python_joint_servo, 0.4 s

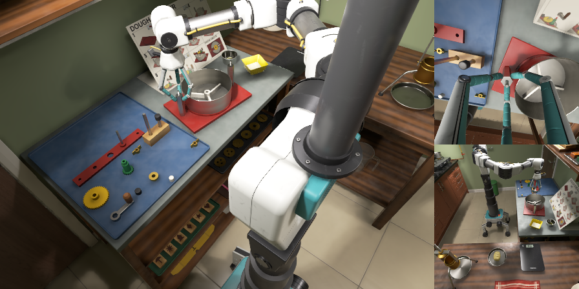R joints 83 51 -91 103 84 -85 160, 584 -266 950, 0 0 -100, -30 -95 0, 22, tips 0 -17 198, 16 9 199, -14 9 199. Torso joints 424. Base. Camera -73 263 1677, 43 -47 -78, -77 -63 -5
arm.servo_j([1.454, 0.892, -1.584, 1.802, 1.466, -1.483, 2.790])
arm.gripper.move(0.022)
arm.move_thumb(0.000, -0.017, 0.198)
arm.move_index(0.016, 0.009, 0.199)
arm.move_middle(-0.014, 0.009, 0.199)
torso.move(0.424)
base.move(0.000, 0.000, 0.000)

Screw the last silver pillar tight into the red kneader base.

arm.gripper.move(0.034)
arm.move_thumb(0.000, -0.023, 0.199)
arm.move_index(0.021, 0.013, 0.199)
arm.move_middle(-0.020, 0.012, 0.199)
